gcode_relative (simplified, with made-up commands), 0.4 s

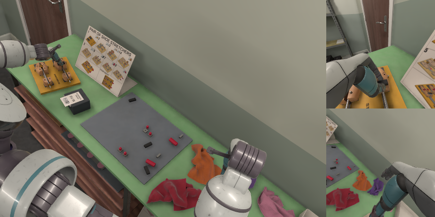R 464 -673 458, 0 0 -100, 100 0 0, 119, tips 21 -14 152, 30 130 154, 6 130 155. L 882 535 79, 38 -24 -89, -48 -88 3, 2, tips 22 -42 153, 24 -73 155, 9 -55 78. Base. Camera -152 -605 1303, 64 23 -74, 46 -88 13

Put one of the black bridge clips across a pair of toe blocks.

T2 G91 G1 X-0.5 Y0.0 Z6.1 A0.0 B0.0 C0.0 S4.2
T2 M100 (thumb) -1.1 12.2 2.5
T2 M100 (index) -2.0 -12.3 2.6
